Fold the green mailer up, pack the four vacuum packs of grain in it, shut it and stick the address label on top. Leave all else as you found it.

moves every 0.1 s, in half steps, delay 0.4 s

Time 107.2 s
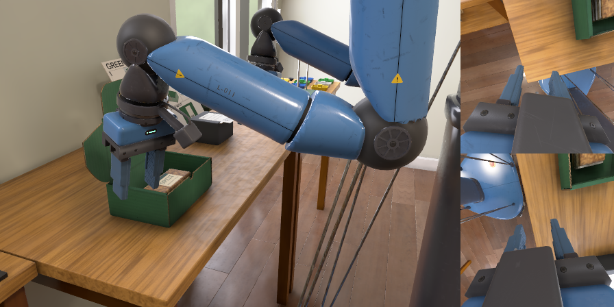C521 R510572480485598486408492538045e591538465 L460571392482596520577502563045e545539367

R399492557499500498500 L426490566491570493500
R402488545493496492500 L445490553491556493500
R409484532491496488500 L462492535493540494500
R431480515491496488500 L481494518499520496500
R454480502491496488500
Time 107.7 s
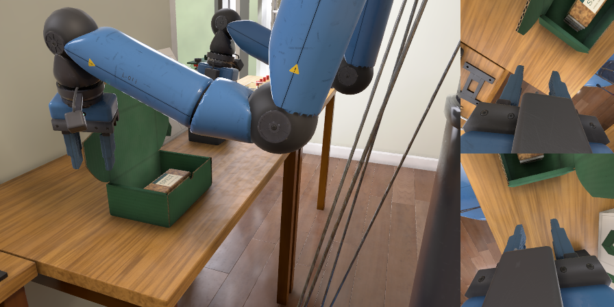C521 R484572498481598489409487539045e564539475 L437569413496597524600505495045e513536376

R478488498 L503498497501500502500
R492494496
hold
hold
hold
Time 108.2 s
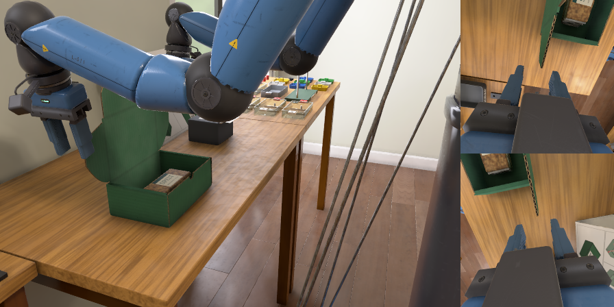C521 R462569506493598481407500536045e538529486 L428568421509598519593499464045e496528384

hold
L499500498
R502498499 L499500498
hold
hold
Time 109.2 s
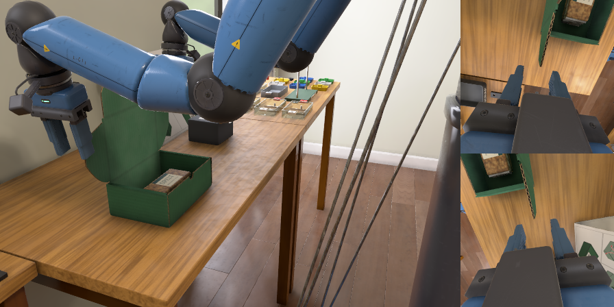C521 R461568505493598481407500536045e536529486 L428568421508598519593500464045e497529383

R489502470500500500460 L513504529500500500460
R497500491500500500460 L504500511500500500460
R500500500 L500498500500500500460
R500500500500500500469
hold
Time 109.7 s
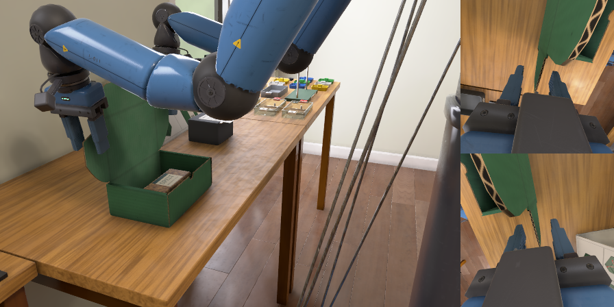C521 R456569494493598480407501538045e535529483 L432569432508598519594500465045e498529387

hold
hold
R502498499500502500500 L502500499502496499500
R507498497500520500500 L506500498502478499500
R512500493500542500500 L514500497500456500500
R517500489500562500500 L521500499500436500500
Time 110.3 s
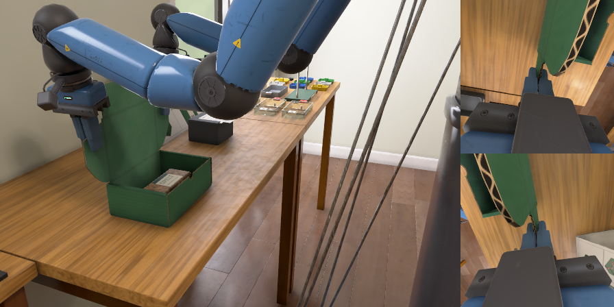C521 R456569494493598480407501538006e535529482 L432569432507598519594500465006e499529387

R520498484500576500500 L525500499502424499500
R519500478500586504500 L531500503503416503500
R520502473500590506500 L534502506504410505500
R519502470499592509500 L536504510509408507500
R518504468499590513500 L535506513510410509500
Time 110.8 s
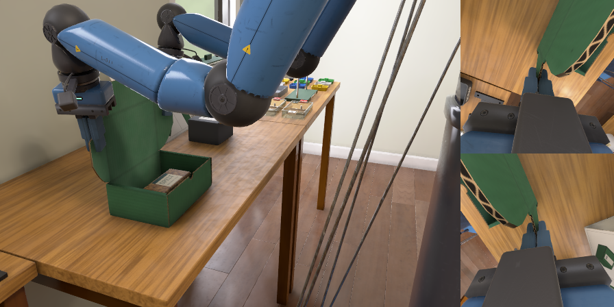C521 R458569493487598484422500563006e540532480 L435569432501598520600500495006e504531386

R516506468498584518500 L533508513515416512500
R514508469498576522500 L532510512519424516500
R516512473499562530500 L531514508521438522500
R519518478501544536500 L529518504523456528500
R526524484507524542500 L530526495523476538500
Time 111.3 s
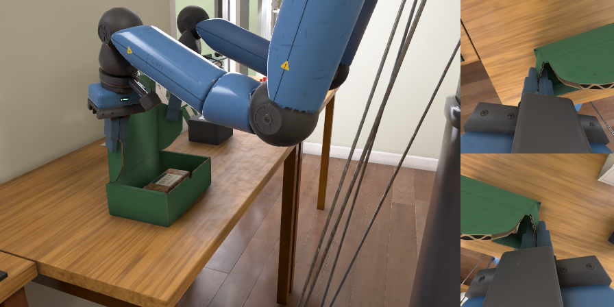C521 R464570485472596501495497600006e555537473 L443570434478596517570504572006e520537381

R529530487516508548500 L530532489521492545500
R529534491518502549500 L529536487520500548500
R527536492518502549500 L526538488520500548500
R519536495517500545500 L518538491519500544500
R513534495513498540500 L514538493517500539500
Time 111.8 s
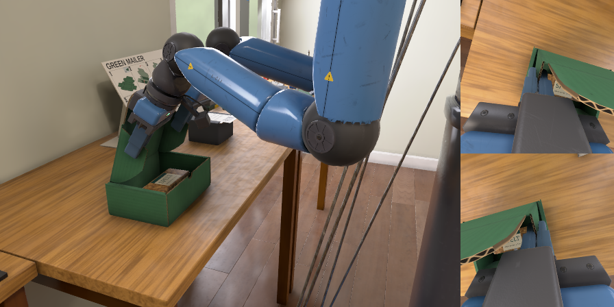C521 R468574479448583522544504590006e578540470 L451574435446583517526497596006e538540369

R509528497509500531500 L509532495514500531500
R507522497506500521500 L507524495508500522500
R504512499504500511500 L503514497504500511500
L501506497501500504500
hold
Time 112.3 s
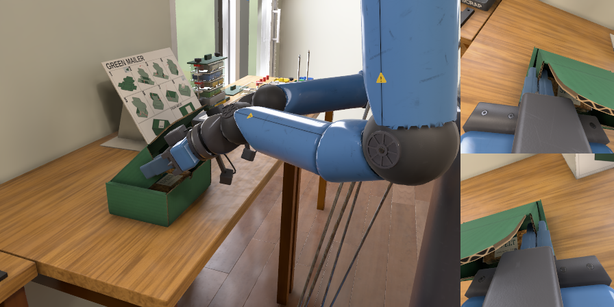C521 R474583477419548534542508590006e598537474 L457583433417548529529493596006e549537351

hold
R500498500498500501516 L499502498500500500516
hold
hold
hold
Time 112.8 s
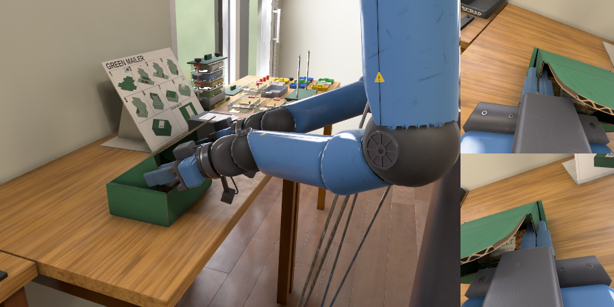C521 R475586476414538535541508591006e598537476 L458586433413538531530492595006e549537350

hold
L500500500
R504498499501500497500 L504498499
R521488494504496494500 L520488490495504498500
R540474487505494490500 L538474482490506495500
R550466486507492489500 L547466478488508496500
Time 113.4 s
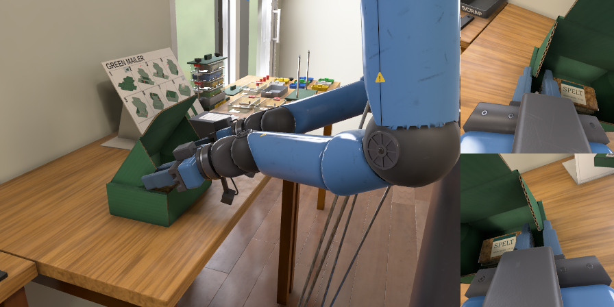C521 R475586476414538535541509591022e598537476 L458586433413538531530492595022e549537350

R548468486501494487540 L541468474485508495478
R539480496478502481540 L510490453478506487500
R529492502454510474540 L478512436473504478500
R522498502442512475540 L464518437474504476500
R522496502438512478540 L461514446474504476500
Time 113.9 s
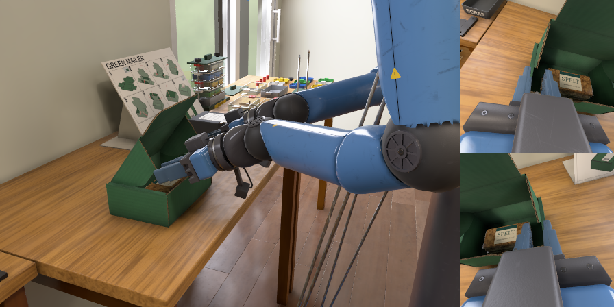C521 R484580474416543532537503593022e605534479 L466581429416543532535498594022e551535343

R520492501437514479526 L456510457473508474500
R515490501435512479500 L453508464474514469500
R511488502432510483500 L443506479472522464500
R506482504426510485500 L428500501469534456500
R500478504422510484500 L420494526469544452500
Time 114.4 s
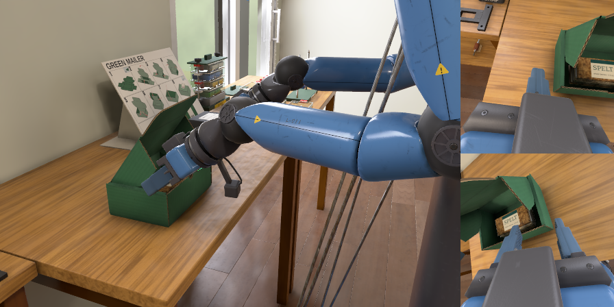C521 R492578474430571512549534580065e612532473 L460583413428566523540512591000e562533346

R492474507416506486500 L425492558472554453500
R485468512410504489500 L439490582476560458500
R478462515409498489500 L459490601481562466500
R472456517411492490500 L477496609484562474500
R464452518412486492500 L491502612487562481500
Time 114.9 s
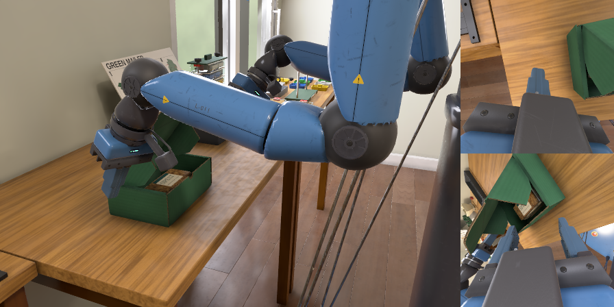C521 R494573475441573466563568538070e601535458 L442583413465592517570513570000e539540368

R458450518414482493500 L503508612488562485500
R456454519430482494500 L514516612488560490500
R463464514449484495500 L521522607489558493500
R479480506471490498500 L528526598490554497500
L533526588492550501500
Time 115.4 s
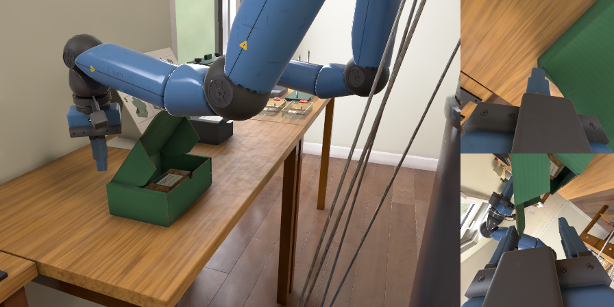C521 R486561479451527417570569481070e575540470 L434583442500599510599498516000e502530390

L531532555496532501500
L521538516
L509530497
hold
L499504498500500500500
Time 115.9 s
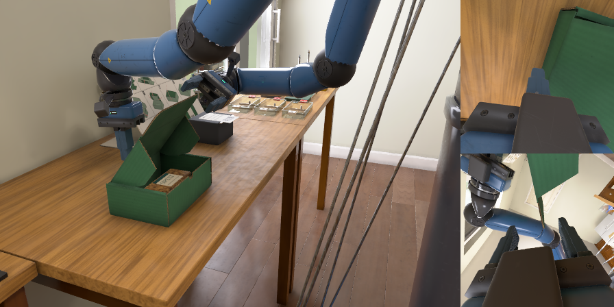C521 R479555482460499409574558467070e561537483 L440590469507600497594493466000e491513414

hold
hold
L502498499
hold
R501500497
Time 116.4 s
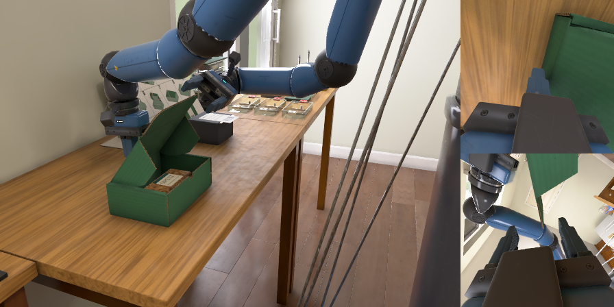C521 R480555482459499409574559467070e561537483 L442595469507600497593493464000e491511416

hold
R499500498
hold
hold
R495502474501494504470 L508500499
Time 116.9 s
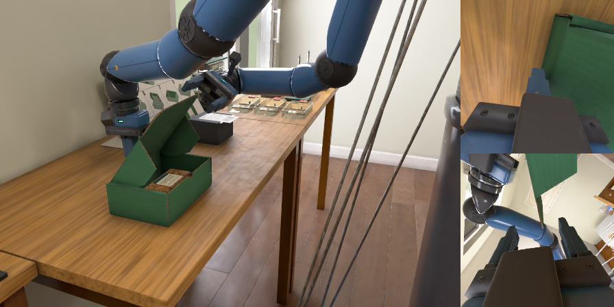C521 R480555482459499409574559467070e561537483 L442595469507600497593493464000e491511416

R490504450503490507500 L513502501
R486502445 L511502500
R485500454501498502500 L504500499
R490500474501500502460
R497500493501500502460
R500500500500500500468
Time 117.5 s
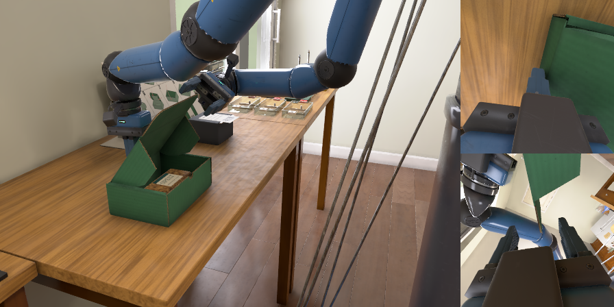C521 R479556476463499407573561470070e561537482 L443595469507600497593493464000e492512416

hold
hold
R506502498502500506500
R524524491514500533500
R545548483526500565500
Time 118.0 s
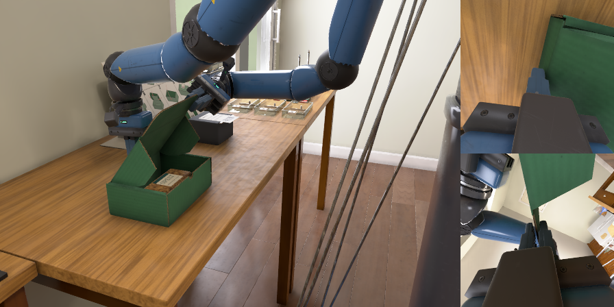C521 R476556470464499407573562471004e561538480 L444595469507600497593493464000e493513415

R549562482532500580500
R541566483535500587500
R529566487535502587500
R522566492535502587500 L500500500500502500500
R513562495535500587500
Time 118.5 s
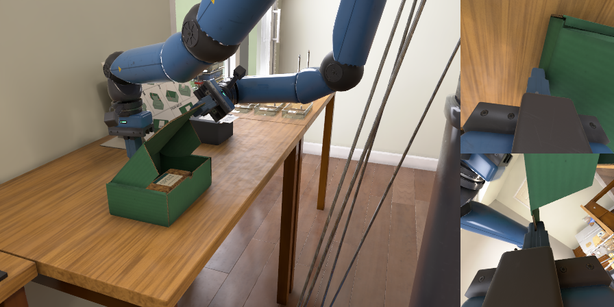C521 R481561468464499407555581478002e565538478 L444595469507600497593493464000e493513415

R502550499535500589500 L500500500
R493536503535500589500
R481512507533502582500
R472490510528502571500
R470474511520500552500
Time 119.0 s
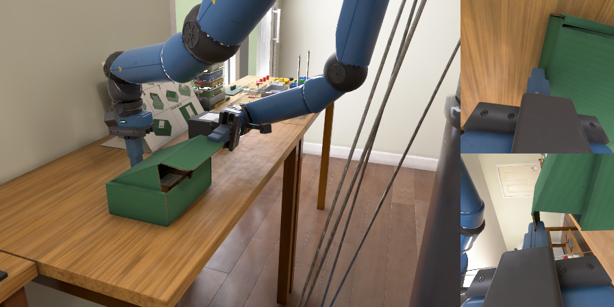C521 R489579465464499407477597508002e565538478 L444595469507600497593493464000e493513415

R474470510513500534500
R483478506
R494486502496500495500
R506480498482500458500
R513470495470500424500
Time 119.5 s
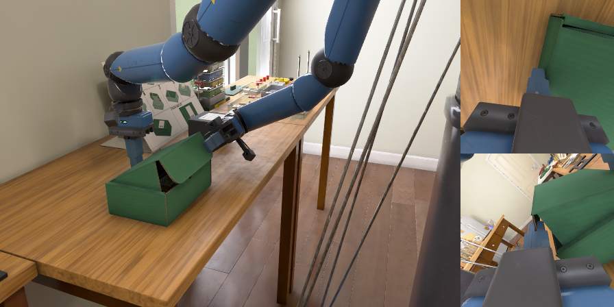C521 R484581467464500407423556530002e559537482 L444595469507600497593493464000e493513416

R513462495462500410500
R509460497462500410524
R506474498475498439500
R504490499489498476500
hold
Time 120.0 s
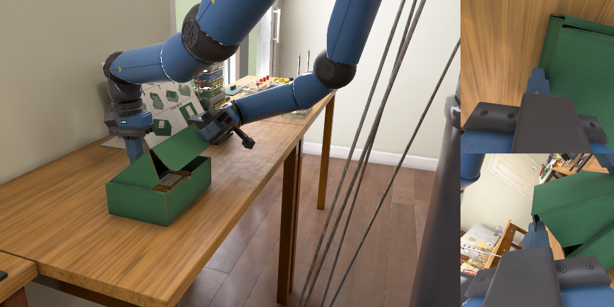C521 R483575467464500407440576524002e561538480 L444595469507600497593493464000e493513415

R500500500500500500500
hold
R501500502499500498524
R511492530494504483500
R523484566485510465540
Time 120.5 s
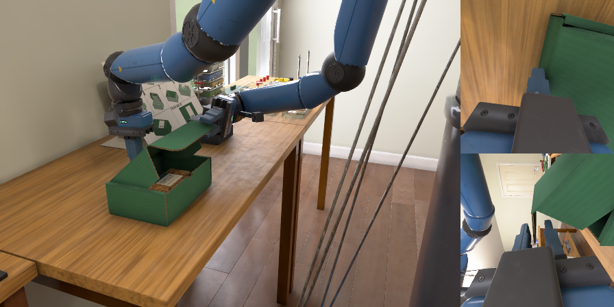C521 R484570467464499407481598507026e565538478 L444595469507600497593493464000e493513415

R518480555476508443540
R508476521471504423530
R501474502470502413500
R499472498468502414500
R500472496468502414500
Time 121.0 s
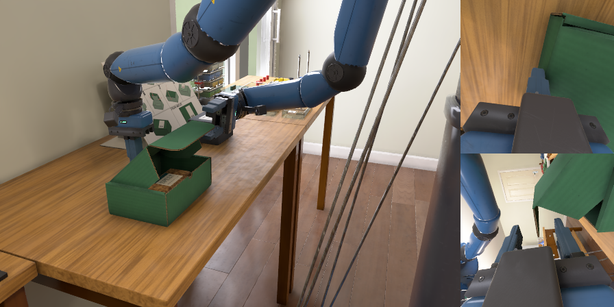C521 R486568474460500408494600502064e565538479 L444595469507600497593493464000e493513415

R500474496467502412500
R500476496468500414500
R498476490473498421500
R489484464492492445500
R477494432516482475500
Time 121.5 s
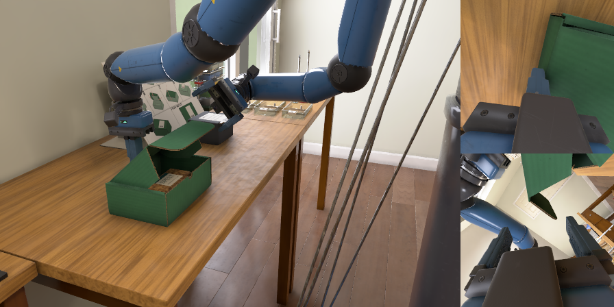C521 R487561477460506409566572476094e568539477 L444595469507600497593493464000e493513415

R472498414526474490500
R472500414528472494500
R481500443518482496500
R492500479
R500498500501498502500
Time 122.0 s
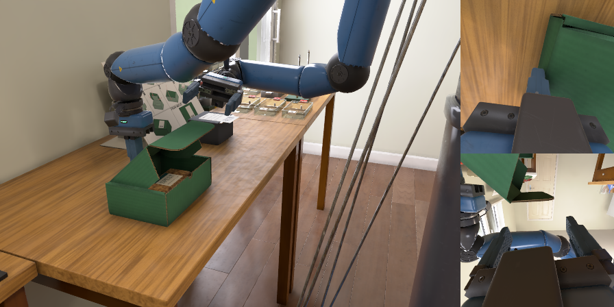C521 R485557468471518406595520475094e566539477 L444595469507600497593493464000e493513416

R501498504501500502500
hold
hold
hold
R499500498
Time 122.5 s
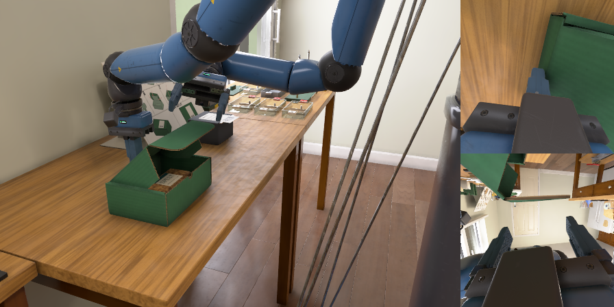C521 R481557456485531406598519491094e562538476 L444595469507600497593493464000e493513415

hold
R500500500
hold
hold
R494528500497500497500
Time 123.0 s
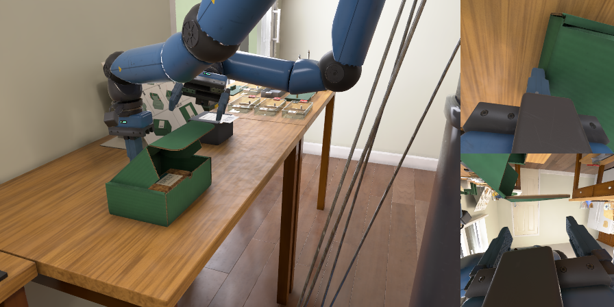C521 R481557456485531406598519490094e562538476 L444595469507600497593493464000e493513415

R487554500496498495500 L500498500500502500500
R484548502
R482530504501500502500 L500500500
R491522503502498510500
R498524501504496516500
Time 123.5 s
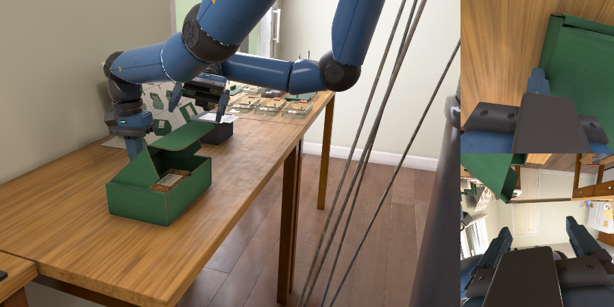C521 R480559456485530406598518490094e561538477 L444595469507600497593493464000e493513415

R498526501506496521500
R494528500506498523500
R491528503508498521500
R487528505509500518500
R483526506509502518500
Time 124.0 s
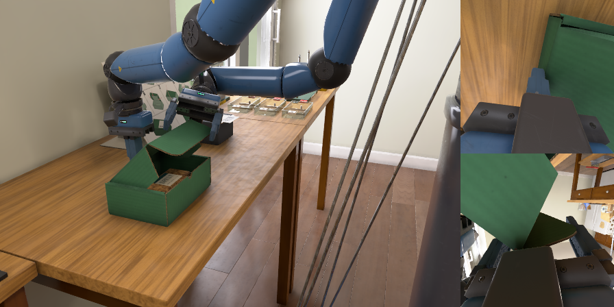C521 R477569457486530406597523493094e556537479 L444595469506600497593493463000e493513416

R482524509510502520487
R483522511510504522500
R485520510511506519472
R494516507510508515500
R506514504506512511490
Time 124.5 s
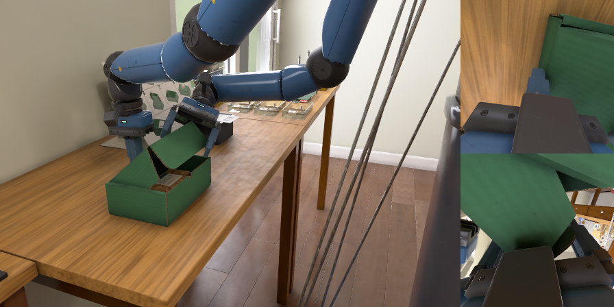C521 R474576458481533408591542496094e555537479 L444595469506600497593493463000e493513416

R509512501503512503500
R507510495500512496490
R502510495496514489490
R502510493494514485497
R502510493495512487500
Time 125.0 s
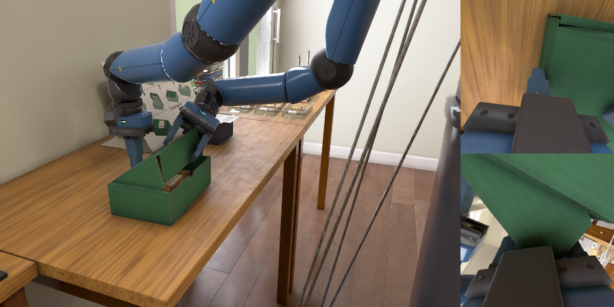C521 R471581460469536412582556494062e559537478 L444595469507600497593493463000e493513415

R502510495495512487505
R504508494490512480500
R505506492487514471510
R507506491482516464500
R507506491481516460511
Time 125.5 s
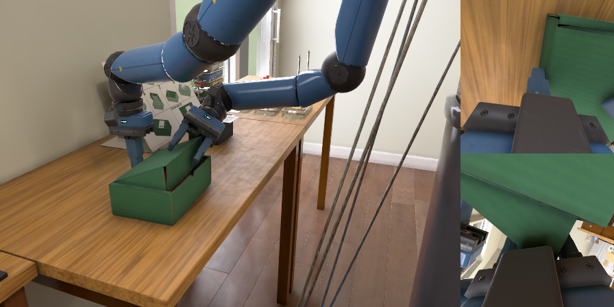C521 R472583459461537415585550483051e564539475 L444595469506600497593493463000e493513416

R502508493481516460500
R502510493482516462500
R500510494482514464500
R499512496486512467500
R497510499489510476500
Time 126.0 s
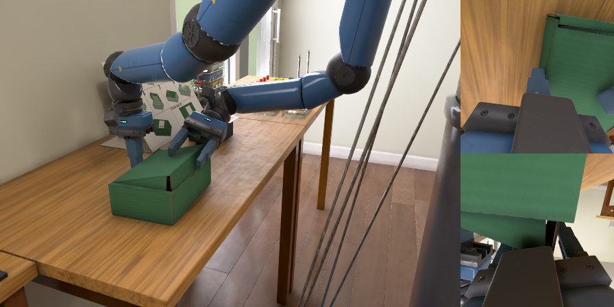C521 R473585457459536416591523466062e566539474 L444595469507600497593493463000e493513416

R499510498492506484500
R499506498497502491500
hold
R502504499
hold
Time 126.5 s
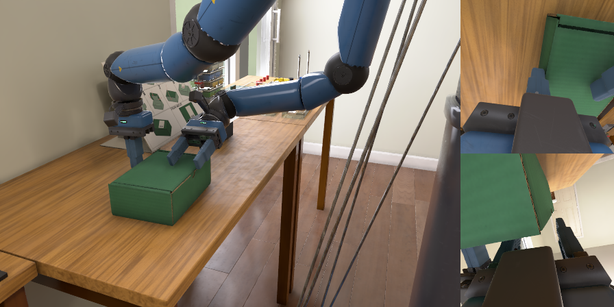C521 R473587456459536416588491453062e565539474 L444595469507600497593493463000e493513416

R503502501 L498496501
R505484509 L493478503
R510464520 L487456505
R515446546 L491438503
R524442570503502501474 L499430498500504500522
R530468593518504519500 L503452486503522501500
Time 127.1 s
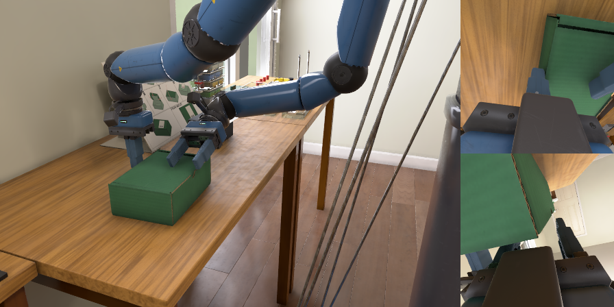C521 R473587456460536416587488453062e565539475 L444595469507600497593493463000e493513416

R536502608535508538500 L506480476503540501500
R538516614544510543500 L507494472502548499500
R537518616543510542500 L505496473502550499500
R537518616540508538500 L505496473501550502500
R540516618539508535500 L505494473501550502500
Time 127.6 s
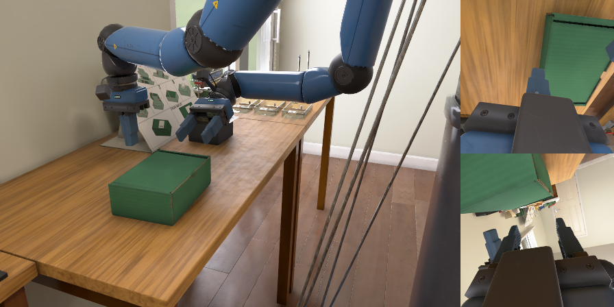C521 R478577472456539419587495450062e568539475 L442580469506600498590494456003e494516413

R541514617538508533500 L503494473503550501500
R541516617537508531500 L504494475503548501500
R541516617534508528500 L506494476503548501500
R541516617531508525500 L504494475503550501500
R543516616530506523500 L502494476503550501500
